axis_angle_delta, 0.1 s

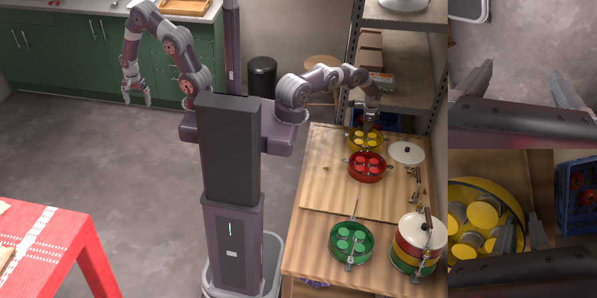R 480 -503 39, 0 0 -100, 100 0 0, 24. L 174 528 267, 0 0 -100, 0 100 0, 94. Base. Camera -1248 -347 1396, 71 24 -67, 27 -96 -5

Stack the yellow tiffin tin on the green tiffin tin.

right position: 0.0 -0.1 -0.7; rotation: -0.58 -0.81 0.09 0.4
left position: 0.0 0.0 0.0; rotation: -0.11 -0.99 0.13 0.1
base: 0.0 0.0 0.0
